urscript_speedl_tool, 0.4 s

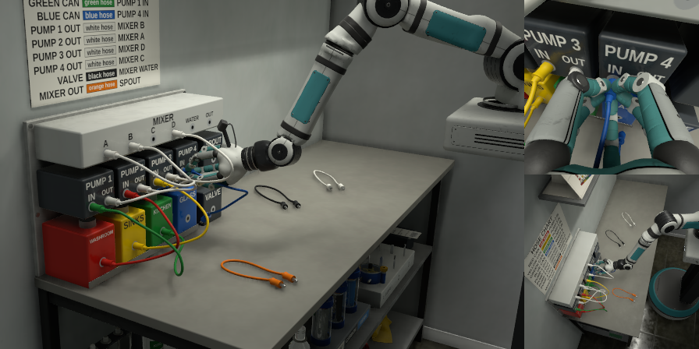R -162 449 1494, -91 31 28, 42 72 55, 14, tips 0 -15 145, 13 -4 144, 8 11 144, -9 13 145, -15 -5 146. Base. Camera 641, 1 29 96, 100 -3 0

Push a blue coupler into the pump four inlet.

speedl(in_tool([-0.005, 0.001, 0.007, -0.01, 0.14, 0.02]), a=5)
rq_move(243)
set_thumb([0.000, 0.042, -0.026])
set_index([-0.054, 0.017, -0.041])
set_middle([-0.034, -0.046, -0.043])
set_ring([0.033, -0.048, -0.045])
set_little([0.054, 0.018, -0.048])
set_base([0.000, 0.000, 0.000])
